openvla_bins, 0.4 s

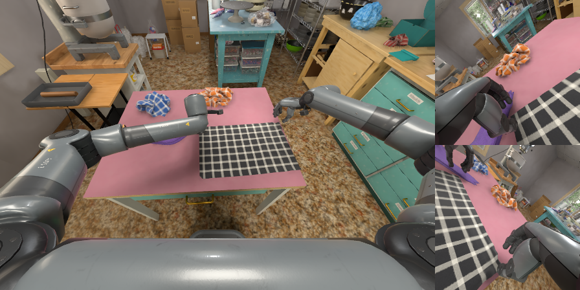R 322 -142 740, -2 54 84, -59 -69 43, 32, tips 17 23 124, 26 71 125, 6 71 125, -15 72 121. L -73 -116 728, -1 56 83, 12 82 -56, 32, tips 17 -23 124, 26 -71 124, 6 -71 125, -15 -71 121. Base. Head 0 54. Camera 700, 0 -58 -81

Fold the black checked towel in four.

129 127 131 127 159 169 81 128 129 128 128 127 128 128 128 128 128 128 128 130 131 132 128 119 114 83 128 128 128 128 129 128 128 128 128 128 129 128 128 128 128 128 128
